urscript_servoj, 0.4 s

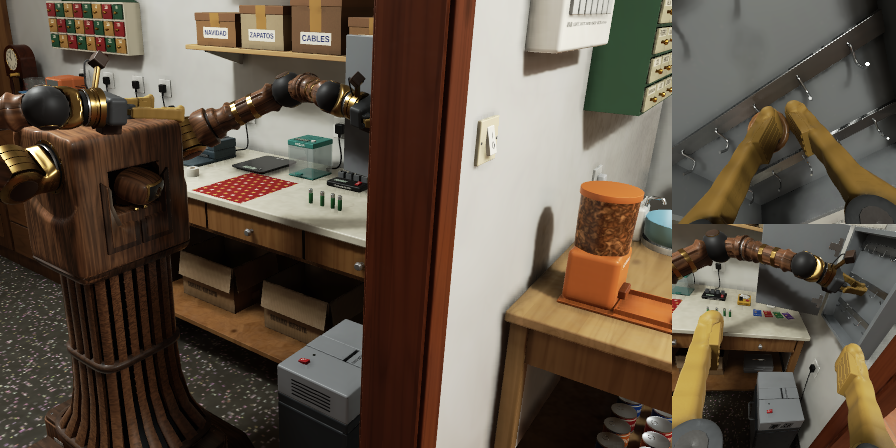R joints 147 61 57 112 8 -37 115, 410 -115 1193, 18 98 -10, 98 -18 -6, 100. L joints 124 37 65 79 47 34 54, 735 246 1149, 98 -7 -17, -12 -95 -29, 5. Torso joints 257. Camera 1342 -837 1384, -55 76 -35, 81 59 1
servoj([2.5659, 1.0726, 0.9957, 1.9618, 0.1480, -0.6445, 2.0008]) # right
rq_move(0) # right
servoj([2.1654, 0.6513, 1.1317, 1.3721, 0.8116, 0.5897, 0.9487]) # left
rq_move(242) # left
set_torso([0.257])

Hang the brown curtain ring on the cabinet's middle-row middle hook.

servoj([2.5652, 1.0727, 0.9961, 1.9612, 0.1483, -0.6455, 2.0003]) # right
servoj([2.1364, 0.6388, 1.1352, 1.3515, 0.7772, 0.5867, 0.9753]) # left
rq_move(255) # left
